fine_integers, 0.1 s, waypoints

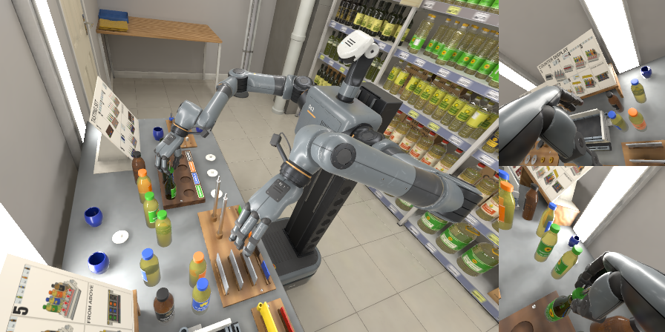R 690 -57 179, 0 2 -100, 87 50 1, 16, tips 17 29 123, 25 62 125, 6 62 124, -14 43 56. L 559 377 373, 0 0 -100, -91 -42 0, 96, tips 17 13 122, 29 -106 123, 6 -107 125, -18 -107 121. Base. Camera 763 644 815, -38 -67 -64, -92 36 17
69048,-5689,17932,-15649,-27075,-263,1644,1688,2910,12318,2487,6218,12480,560,6189,12435,-1354,4264,5621,55859,37688,37260,-26455,16943,-12,9600,1687,1265,12195,2906,-10597,12349,560,-10689,12459,-1799,-10702,12099,0,0,0

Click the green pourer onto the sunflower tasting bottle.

69160,-5640,17314,-15654,-27088,-269,244,1886,4781,11727,2387,5214,12170,560,5308,12062,-1324,4112,5796,55827,37749,37235,-26432,16928,38,9600,1684,1262,12196,2906,-10597,12349,560,-10689,12459,-1799,-10703,12099,14,0,-2
